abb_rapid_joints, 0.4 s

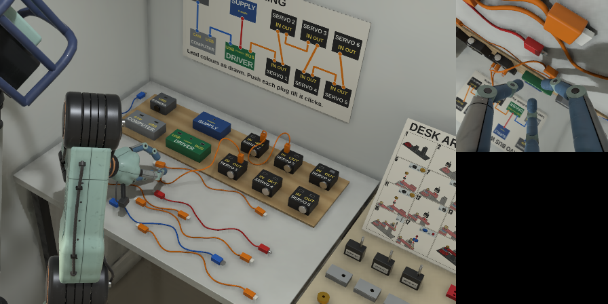R joints -47 -5 145 -102 59 46, 392 126 62, 84 -24 -49, 21 97 -11, 35, tips 0 -25 147, 23 13 147, -21 13 147. Torso joints 56. Base. Camera -564 -673 1152, 66 40 -64, 56 -83 5
MoveAbsJ [-46.6,-5.1,145.2,-102.2,59.0,45.9], vmax, fine, tool0;
g_MoveTo 34.5;
Set_thumb [0.0,-24.9,146.9];
Set_index [22.7,12.8,146.6];
Set_middle [-21.4,12.7,146.8];
Set_torso [56.0];
Set_base [0.0,0.0,0.0];

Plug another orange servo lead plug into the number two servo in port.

MoveAbsJ [-45.2,-6.6,138.8,-88.9,53.0,30.3], vmax, fine, tool0;
g_MoveTo 23.5;
Set_thumb [0.0,-18.2,145.2];
Set_index [14.6,8.7,144.3];
Set_middle [-14.2,8.2,144.6];
